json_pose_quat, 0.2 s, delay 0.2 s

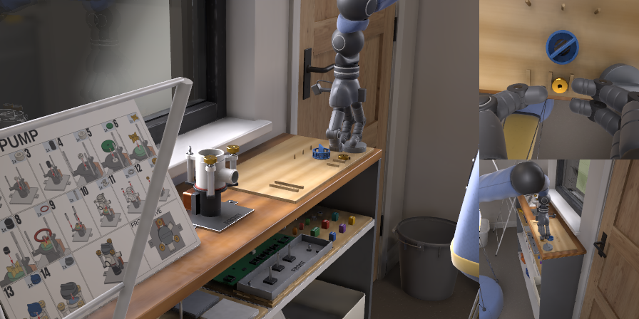R 573 -245 902, -1 0 -100, 9 -100 0, 29, tips 0 -27 159, 15 25 160, -15 25 160. Camera -175 1274 1427, 54 -78 -32, -82 -57 0
{"arm": {"position": [0.573, -0.245, 0.902], "rotation": [0.002, 0.999, 0.046, -0.003], "gripper": 0.029, "thumb": [0.000, -0.027, 0.159], "index": [0.015, 0.025, 0.160], "middle": [-0.015, 0.025, 0.160]}}

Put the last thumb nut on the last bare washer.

{"arm": {"position": [0.571, -0.244, 0.887], "rotation": [0.003, 0.999, 0.047, -0.003], "index": [0.015, 0.024, 0.160], "middle": [-0.015, 0.024, 0.160]}}
